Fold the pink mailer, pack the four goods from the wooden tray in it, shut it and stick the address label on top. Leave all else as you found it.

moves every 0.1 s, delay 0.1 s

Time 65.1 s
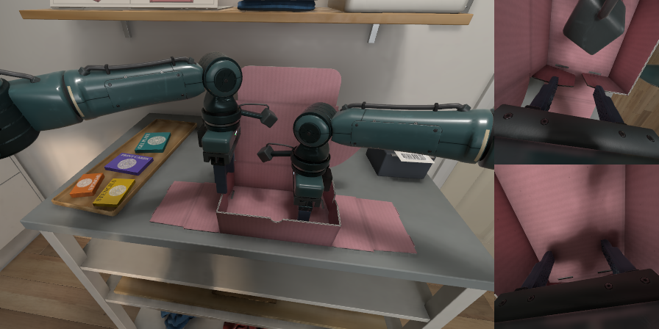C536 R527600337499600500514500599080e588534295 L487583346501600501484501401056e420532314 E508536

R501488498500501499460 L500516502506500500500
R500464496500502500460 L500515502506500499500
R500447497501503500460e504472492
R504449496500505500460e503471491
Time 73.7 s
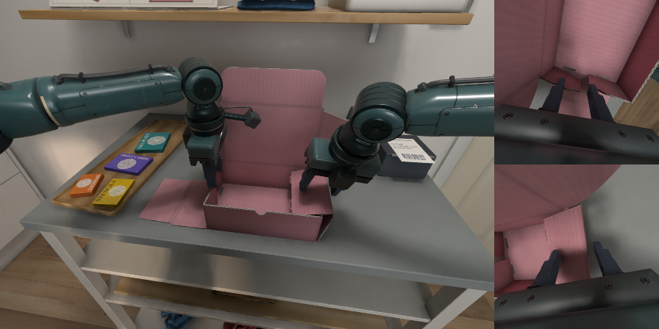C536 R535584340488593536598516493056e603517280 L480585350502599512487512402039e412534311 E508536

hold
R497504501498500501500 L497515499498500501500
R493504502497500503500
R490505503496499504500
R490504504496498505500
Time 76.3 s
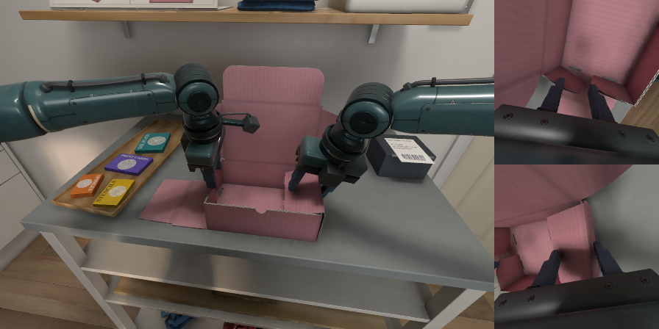C536 R529586341479594528597524493057e601520284 L480585352503597525487525404041e410534310 E508536

R499511505500501497500
R501513505500501495500
R503512504501502494496
R504513503503503491500
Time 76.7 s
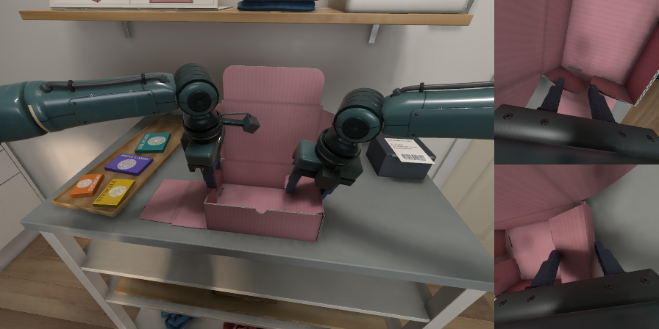C536 R529589342483594528598520492060e599521285 L480585352503597524487525404041e410534310 E508536

R504513503505503489493
R506513504507504488500
R508511504508504488486
R509506504509502492500e491492501
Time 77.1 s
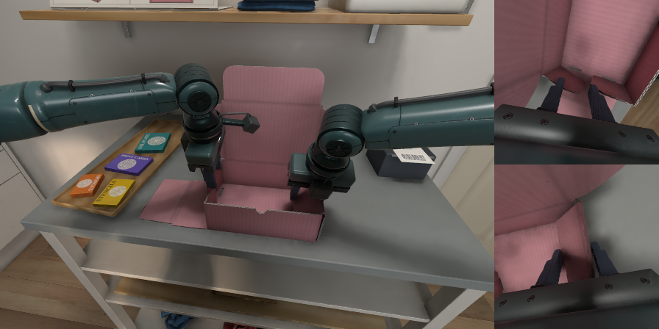C536 R531594343499593536599506488049e593519288 L480585352503597524487524404041e410534310 E508536

R509501504509501497481
R509498504507501499500
R509497503505501499490
R506497502502500499490
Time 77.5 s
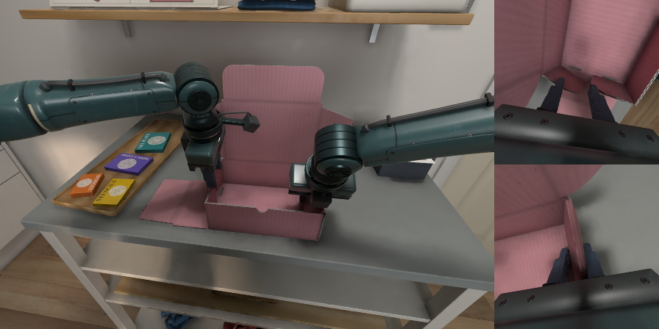C536 R534595344506588547599501486024e592516288 L480585351503597524487524404041e410534310 E508536

R505498502500500499490
R504498502500501499491
R503499502500501499492
R502504502
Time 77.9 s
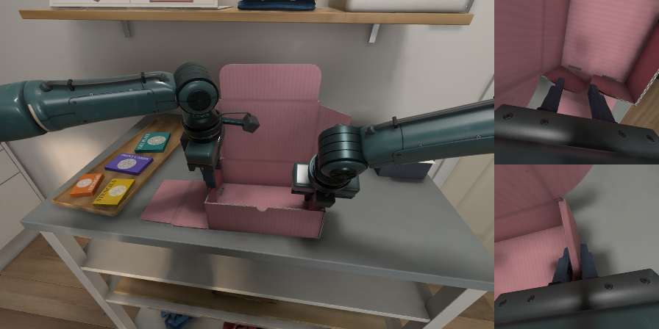C536 R535594344506587549599500486014e593516287 L480585351503597524487524404041e410534310 E508536

R501510502
R501515502
R500517502500501499496
R500522502499501499500
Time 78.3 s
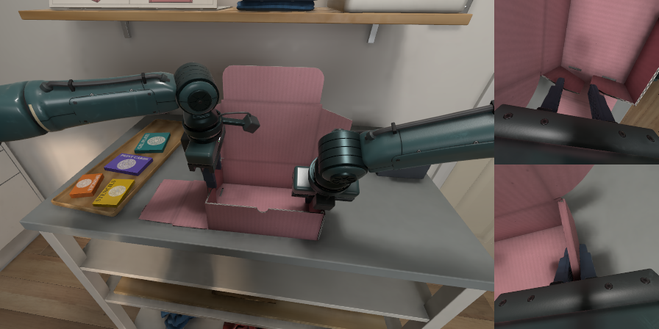C536 R535596344506586550599501487011e593517288 L480585352503597524487524404041e410534310 E508536

R500526502498501499497
R499526501498501499497e493509508
R499525501498501499497e493508507
hold
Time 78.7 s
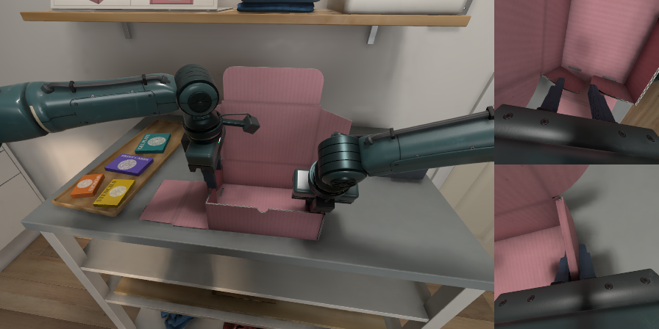C536 R535597345506586550599501486010e593518289 L480585352503597524487525404041e410534311 E508536

hold
hold
hold
hold
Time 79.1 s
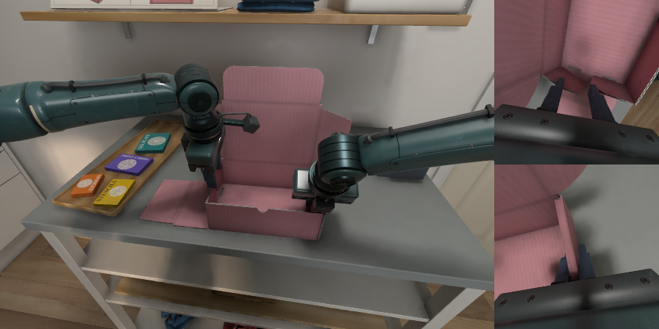C536 R535597345506587549599501486009e593518289 L480585352503597524487525404041e410534311 E508536

hold
hold
hold
R499517503
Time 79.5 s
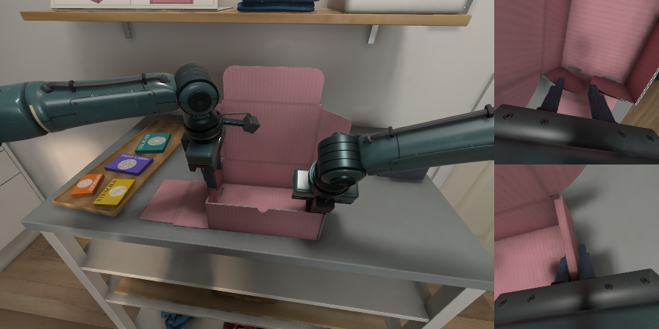C536 R535597345506587549599501486009e593518289 L480585352503597524487525404041e410534311 E508536

R499511503500499499500
R499505504
R499500505
R499494506
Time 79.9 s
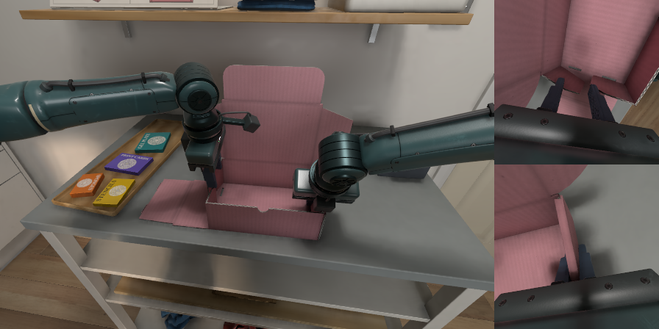C536 R535597344506587549599500487009e593517288 L480585352503597524487524404041e410534310 E508536

R499490506
R499496505
R499504504
R499509503
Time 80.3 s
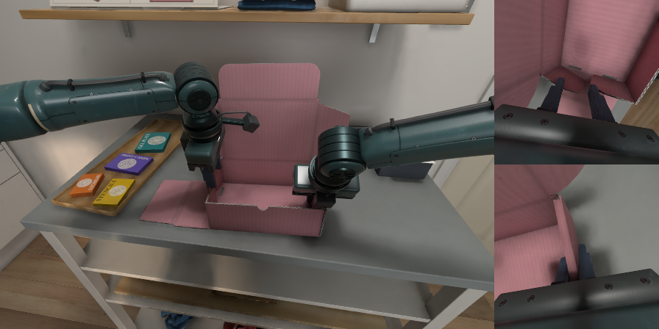C536 R536596345507587548599499487009e593517288 L480585351503597524487524404041e410534310 E508536

R499511503e498503503
R499512503e496503504
R499515503e495505505
R499519503e495508506
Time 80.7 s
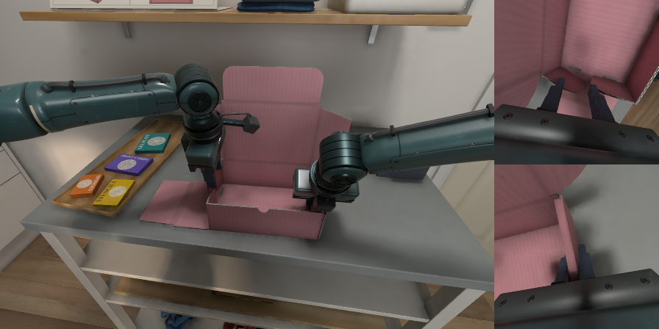C536 R535598345505587548599501488009e593518288 L480585352503597524487524404041e410534310 E508536

R499523503e495510507
R499524503
hold
hold
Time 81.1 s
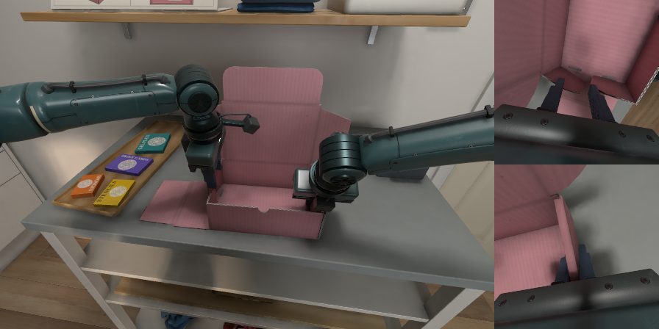C536 R535598345505587549599501488009e593518289 L480585352503597524487525404041e410534311 E508536

R499519502
R499515502
R499511502
R499507502
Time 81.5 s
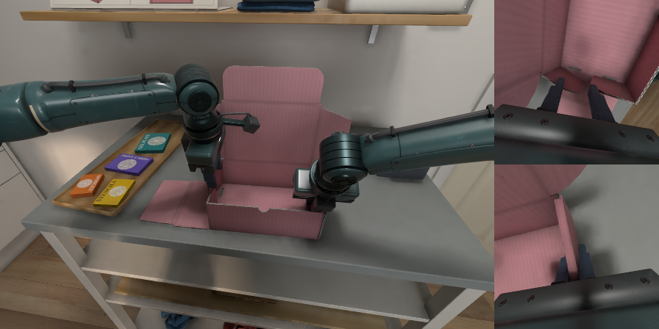C536 R536598345505587549599501488009e593518288 L480585352503597524487524404041e410534310 E508536

R499502502
R499499502
R500501502
R500505501501500499500
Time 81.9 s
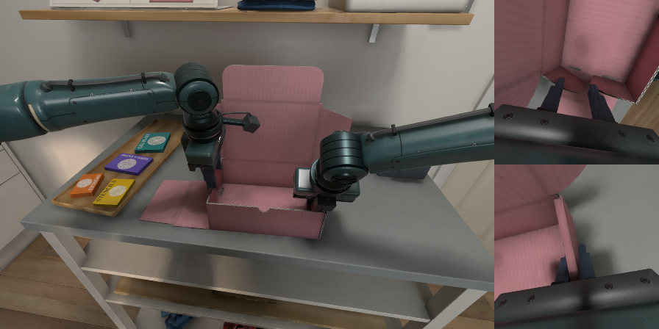C536 R536597345506587549599500488009e594518287 L480585351503597524487524404041e410534310 E508536

R501508501
R501510501
R502512501
R502515501
R503518501
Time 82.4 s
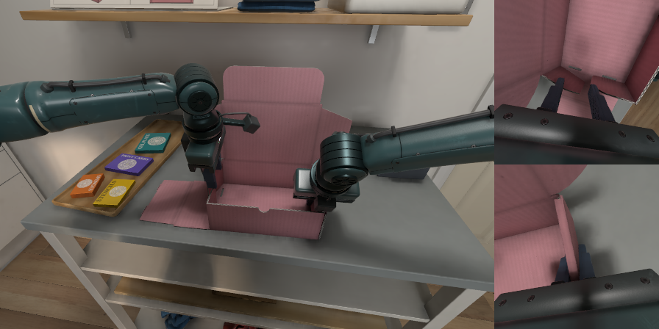C536 R536598345505587549599501488009e594518288 L480585352503597524487524404041e410534310 E508536

R503520501e497506504
R503523500
R504525500
R504526500
hold
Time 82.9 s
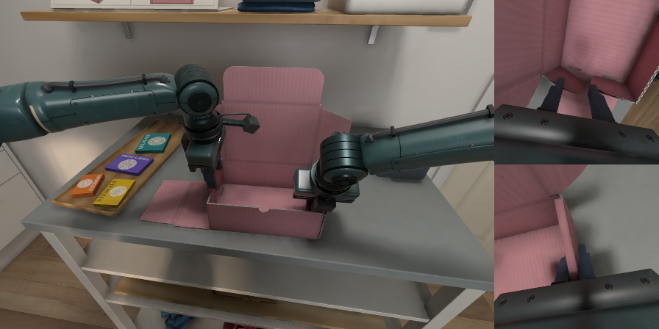C536 R536598345505587549599501488009e594518288 L480585352503597524487524404041e410534311 E508536

hold
hold
R503519501
R502513501
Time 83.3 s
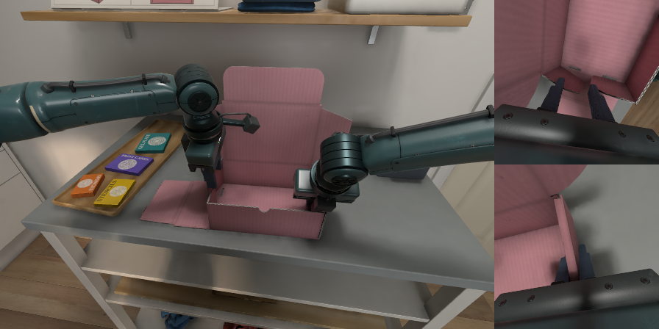C536 R536598345505587549599501488009e594518288 L480585352503597524487524404041e410534311 E508536

R500506501
R499500502501501499505
R499495502
R499493502
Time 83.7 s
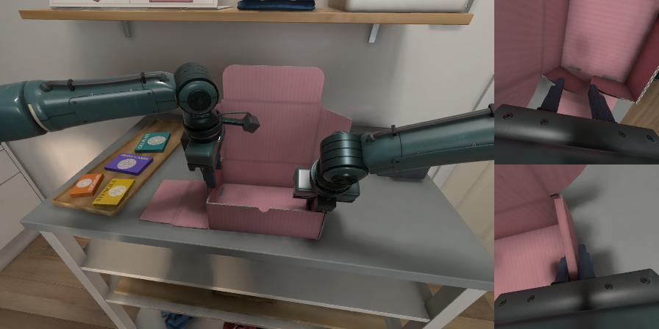C536 R536597345505587548599501488013e594518287 L480585351503597524487524404041e410534310 E508536

R500496502 L499516498495500501500
L499516498493500501500
L500516497492500501500
L500516497493500501500
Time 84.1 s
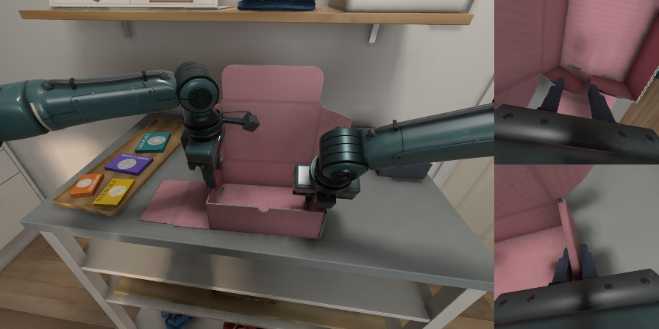C536 R535595345506587549599500487014e593517287 L480585351503598521487521403041e410534310 E508536

L500516497494500501500
L500516498
hold
hold
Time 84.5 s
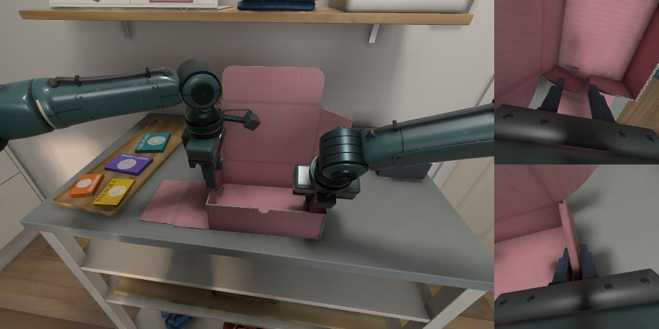C536 R535595345506587550599500487014e593517287 L480585351502599517487517402041e412534311 E508536

R500501501499499500493
R500501501499498500500
hold
R499503502
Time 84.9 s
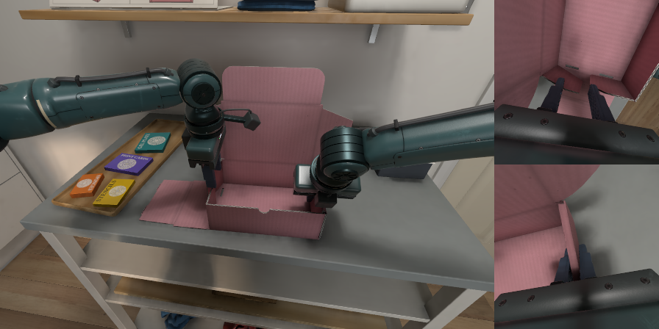C536 R536595345505587549599500489009e594517287 L480585351502599517487517402041e412534311 E508536

R499507502e496499502
R499511501
R500514501
R500518501
